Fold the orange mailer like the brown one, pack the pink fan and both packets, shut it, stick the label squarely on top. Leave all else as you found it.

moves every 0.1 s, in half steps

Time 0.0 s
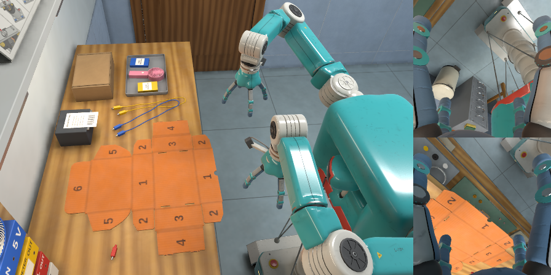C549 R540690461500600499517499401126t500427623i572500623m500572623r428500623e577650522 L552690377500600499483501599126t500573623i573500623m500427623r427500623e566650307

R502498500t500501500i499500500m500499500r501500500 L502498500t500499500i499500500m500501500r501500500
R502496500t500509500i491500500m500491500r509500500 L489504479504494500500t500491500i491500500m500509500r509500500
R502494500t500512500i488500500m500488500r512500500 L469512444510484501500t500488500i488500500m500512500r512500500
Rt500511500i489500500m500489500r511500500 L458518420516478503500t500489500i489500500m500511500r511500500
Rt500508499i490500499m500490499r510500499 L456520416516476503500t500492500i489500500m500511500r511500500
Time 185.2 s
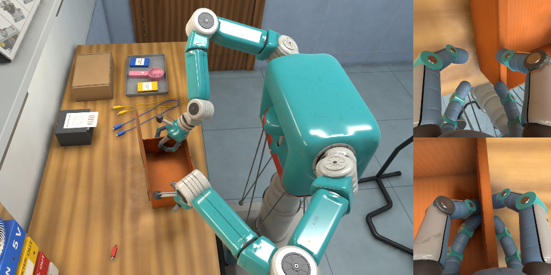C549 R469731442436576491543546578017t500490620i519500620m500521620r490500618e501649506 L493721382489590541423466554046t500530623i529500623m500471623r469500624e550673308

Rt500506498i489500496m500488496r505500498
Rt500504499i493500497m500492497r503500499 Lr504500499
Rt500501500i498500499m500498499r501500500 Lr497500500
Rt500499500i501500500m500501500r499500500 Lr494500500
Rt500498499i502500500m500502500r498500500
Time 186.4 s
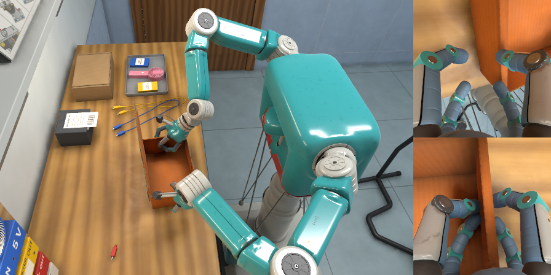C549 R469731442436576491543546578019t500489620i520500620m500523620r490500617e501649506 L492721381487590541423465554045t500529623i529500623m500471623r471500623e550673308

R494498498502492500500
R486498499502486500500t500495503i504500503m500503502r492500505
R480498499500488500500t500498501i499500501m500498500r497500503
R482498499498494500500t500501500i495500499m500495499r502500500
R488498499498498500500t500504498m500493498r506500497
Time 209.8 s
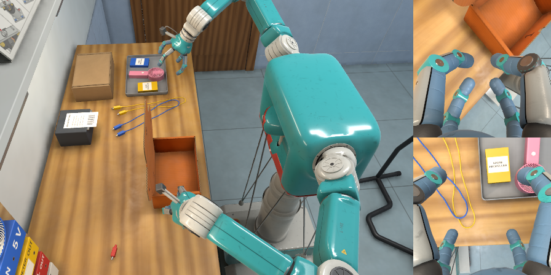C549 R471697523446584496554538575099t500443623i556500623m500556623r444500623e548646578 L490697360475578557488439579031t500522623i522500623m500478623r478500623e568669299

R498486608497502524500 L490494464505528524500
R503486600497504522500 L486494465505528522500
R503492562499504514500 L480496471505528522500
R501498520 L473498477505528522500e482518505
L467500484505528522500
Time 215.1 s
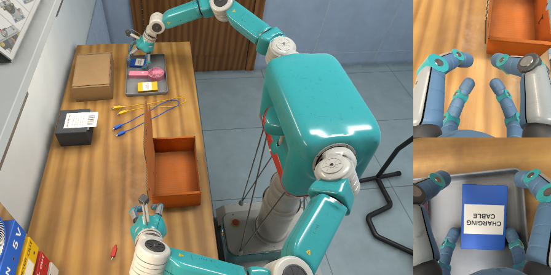C549 R428732570450586498559536573086t500450623i550500623m500550623r451500623e522662567 L470696353483559579561443555031t500522623i523500623m500478623r477500623e549682308

Rt500507500i495500500m500495500r501500500
Rt500494500m500498500r502500500
Rt500496500i494500500m500492500r508500500
Rt500499500i491500499m500489499r512500499
Rt500503500i491500499m500488499
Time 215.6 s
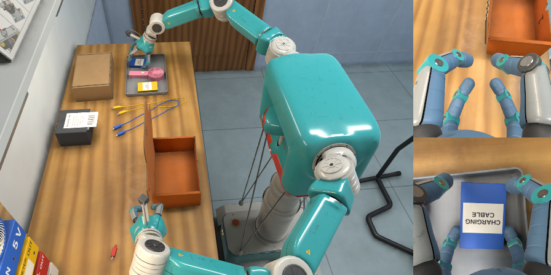C549 R428732570450586498559536573082t500452623i541500623m500548623r453500623e522662567 L470696353483559579561443555031t500522623i523500623m500478623r477500623e549682308

Rm500489499
Ri498500500
hold
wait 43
R502492500
R502482500
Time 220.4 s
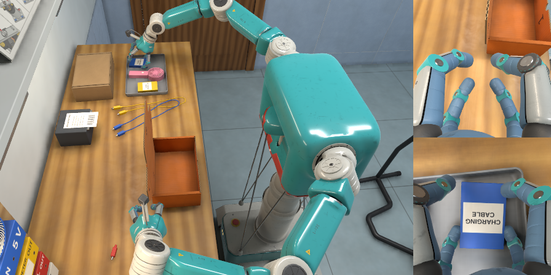C549 R428732570450586499559535573080t500454624i536500622m500547623r454500623e522662567 L470696353483559579561443555031t500522623i523500623m500478623r477500623e549682308

R506464502e508478500
R512440501
R518424499
R520420501
R520422501
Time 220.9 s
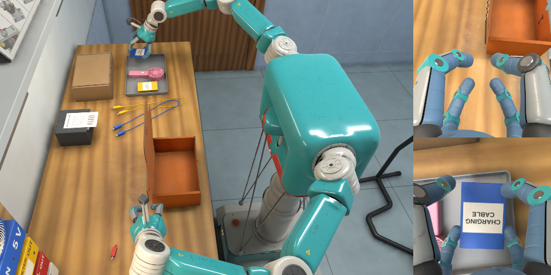C549 R431717570449586499559536573080t500454624i536500622m500547623r454500623e528654569 L470696353483559579561443555031t500522623i523500623m500478623r477500623e549682308

R518422501
R514438499
R508470500
hold
R500498500
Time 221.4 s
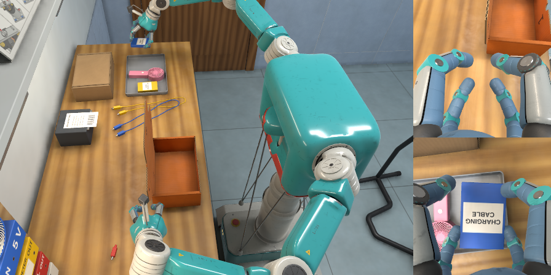C549 R433705570450586499558535573080t500454624i536500622m500547623r454500623e532650571 L470696353483559579561443555031t500522623i523500623m500478623r477500623e549682308

hold
hold
hold
hold
R502498500e498508504
Re501520510
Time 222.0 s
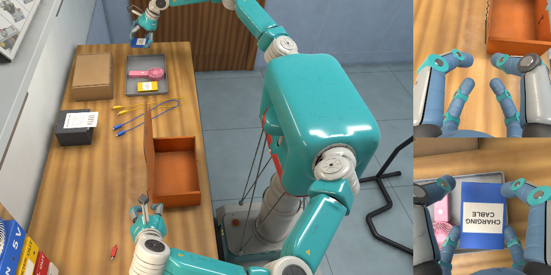C549 R433705570450586499558535573080t500454624i536500622m500547623r454500623e532651571 L470696353483559579561443555031t500522623i523500623m500478623r477500623e549682308

Re501522510
Re500518508
R502498500e501524510
Re500520508
R502500502498500500500e500518506
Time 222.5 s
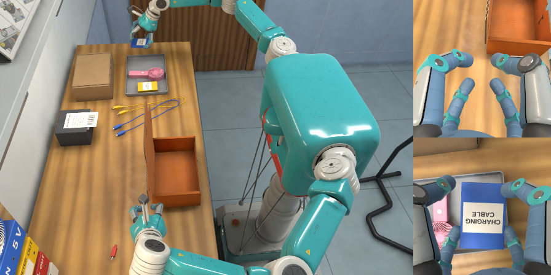C549 R433705570449586499558535573080t500454624i536500622m500547623r454500623e532657573 L470696353483559579561443555031t500522623i523500623m500478623r477500623e549682308

R507498490e503522510
R524496453e515510513
R540494416
R549492399
R549492399
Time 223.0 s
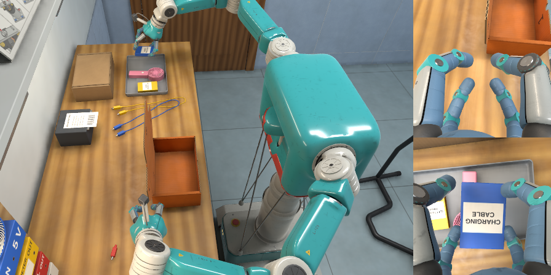C549 R442704552449586499558535573080t500454624i536500622m500547623r454500623e536657576 L470696353483559579561443555031t500522623i523500623m500478623r477500623e549682308

R549494401498498498500
R547494399
R549494397
R549496397
R549494399498498500500
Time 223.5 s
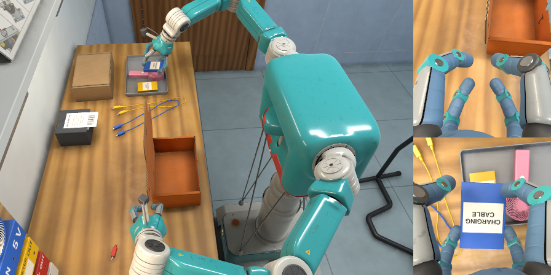C549 R455704525450586498558535574080t500454624i536500622m500547623r454500623e535656575 L470696353483559579561443555031t500522623i523500623m500478623r477500623e549682308

R549494401e473486477
R549496399
R549496399500498498500
R547494399
R549494399
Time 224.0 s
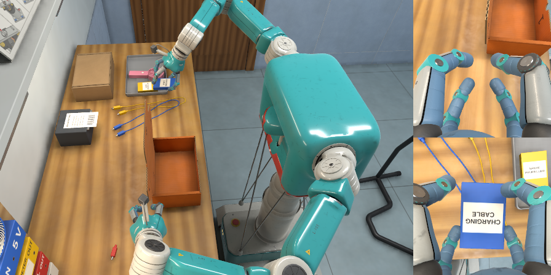C549 R466703500450587498557535574080t500454624i536500622m500547623r454500623e524653566 L470696353483559579561443555031t500522623i523500623m500478623r477500623e549682308

R549494397500498500500e447486439
R545494398e446484429
R541496398e446486419
R535498394498498500500e449488409
R524498393
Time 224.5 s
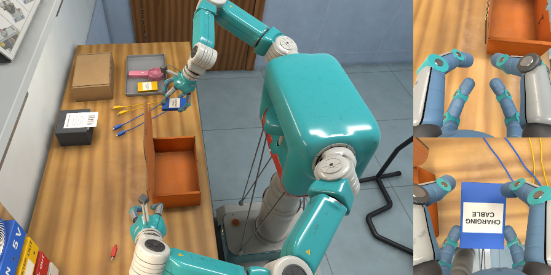C549 R478703469449586497556536575080t500454624i536500622m500547623r454500623e510649545 L470696353483559579561443555031t500522623i523500623m500478623r477500623e549682308

R518498391
R510500391500498500500
R506500390
R504500392
R504500392e494502392
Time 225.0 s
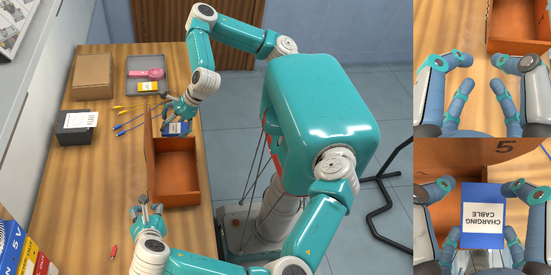C549 R479703442450586496555535576080t500454624i536500622m500547623r454500623e501650515 L470696353483559579561443555031t500522623i523500623m500478623r477500623e549682308

R504500392500498500500e502504394
R504502392e510506393
R504508392
R505520398498498502500
R504548418
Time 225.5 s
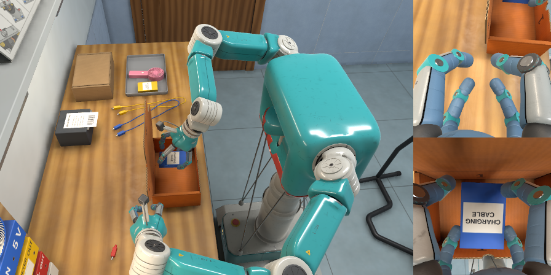C549 R480708409450586496554535576080t500454624i536500622m500547623r454500623e504653485 L470696353483559579561443555031t500522623i523500623m500478623r477500623e549682308

R501576444
R501594472
R502594492
R502568500
R502536502
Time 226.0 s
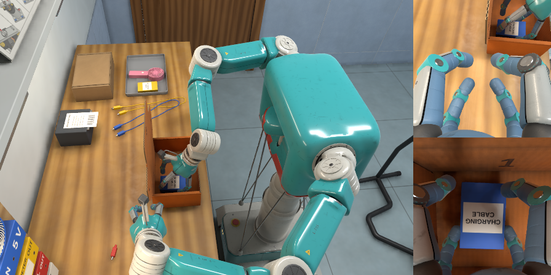C549 R479730404450586495554535576080t500454624i536500622m500547623r454500623e505666476 L470696353483559579561443555031t500522623i523500623m500478623r477500623e549682308

R502514502
R502508502m500490499
Rt500498500i505500501m500494500r506500500
R502498500t500495500i513500501m500502500r498500501
Rt500493500i517500501m500506500r493500501
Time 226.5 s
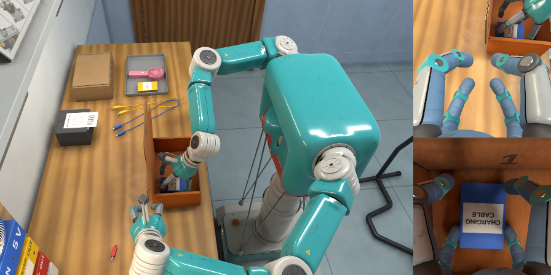C549 R479732404450586495554536576084t500451624i543500624m500549623r452500623e505668476 L470696353483559579561443555031t500522623i523500623m500478623r477500623e549682308

Rm500506500r493500500
Rm500506500r494500500
Ri503500499r494500499
Rm500505499
Rm500505499r495500499
hold
R502496500m500504500
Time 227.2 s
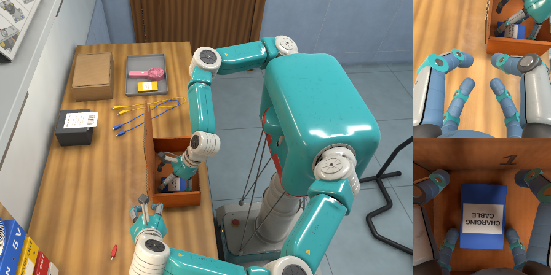C549 R480731404450586495554536576094t500447624i553500623m500554623r445500623e505668476 L470696353483559579561443555031t500522623i523500623m500478623r477500623e549682308

R502484500
R502466500r499500500
R502442502m500498500r502500500
R502422504t500501499i498500500m500495500r505500500
R501408516t500503500i494500501m500494501r507500501
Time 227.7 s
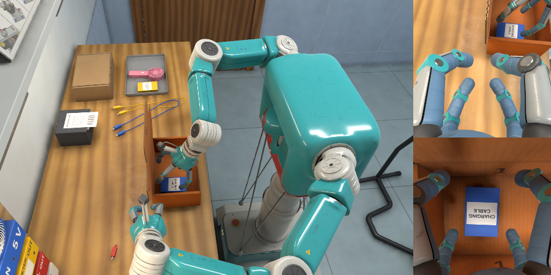C549 R480720404450586495554536576094t500447623i553500623m500555623r445500623e505661477 L470696353483559579561443555031t500522623i523500623m500478623r477500623e549682308

R502408534t500507500i488500500m500490501r511500501
R499428566t500501500i497500500m500496500r504500500
R499454590500498500500t500504500i494500500m500492500r508500500
R499476602t500497500i506500500m500503500r496500500
R500490608t500497500i506500500m500504500r495500500
